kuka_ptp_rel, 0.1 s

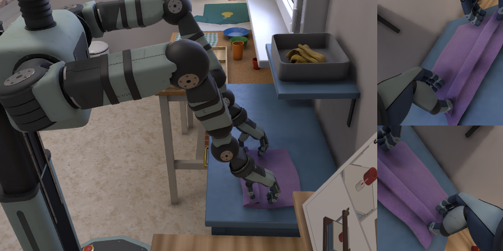R joints 104 2 22 93 25 26 5, 551 -136 804, 1 -1 -100, 99 -10 1, 31, tips 13 17 104, 17 61 105, 3 61 105, -10 60 103. L joints 100 1 26 82 14 17 -22, 571 55 802, -1 1 -100, -95 30 1, 36, tips 13 -13 103, 18 -61 105, 4 -61 105, -10 -61 102. Torso joints 766. Base. Camera 337 -849 1537, 3 83 -56, 100 -8 -6

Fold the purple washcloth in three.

R: PTP_REL {A1 0.87, A2 0.13, A3 0.16, A4 0.71, A5 0.25, A6 -0.22, A7 0.14}
R: GRIP(31.5)
L: PTP_REL {A1 0.61, A2 0.10, A3 0.10, A4 0.33, A5 0.16, A6 -0.29, A7 0.10}
L: GRIP(33.7)
L: SET_thumb({thumb_x 0.0, thumb_y -0.7, thumb_z 1.2})
